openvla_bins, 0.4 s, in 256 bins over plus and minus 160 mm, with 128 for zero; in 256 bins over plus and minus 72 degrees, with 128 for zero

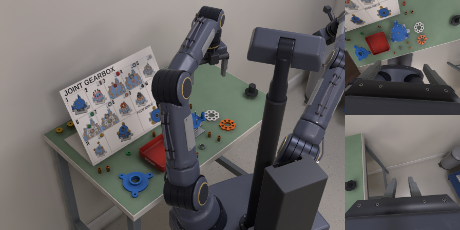R 599 -311 2018, -35 23 91, 83 -36 41, 30. L 119 -131 1613, 0 75 66, 92 -26 29, 110. Base. Camera 1282, 0 -75 -66

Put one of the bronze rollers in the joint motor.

128 128 128 128 128 128 70 110 136 140 128 128 128 162 128 128 128
